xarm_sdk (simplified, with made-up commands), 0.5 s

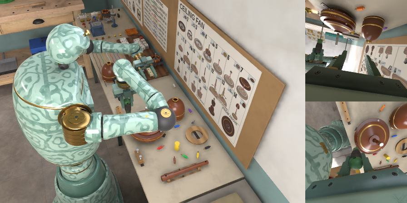R 305 -31 229, 1 -3 -100, 100 -4 1, 31. L 500 178 183, 10 -95 -30, 99 10 0, 55. Base. Camera 104 -901 1103, 25 67 -70, 93 -36 -1
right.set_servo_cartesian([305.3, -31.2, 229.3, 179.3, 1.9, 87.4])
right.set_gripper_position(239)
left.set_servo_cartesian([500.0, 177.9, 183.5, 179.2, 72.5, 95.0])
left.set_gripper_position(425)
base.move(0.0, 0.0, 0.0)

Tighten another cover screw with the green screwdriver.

right.set_servo_cartesian([304.3, -29.7, 225.8, 177.8, 0.8, 35.0])
right.set_gripper_position(166)
left.set_servo_cartesian([500.0, 178.1, 183.4, 179.2, 72.5, 95.0])
base.move(0.0, 0.2, 0.0)
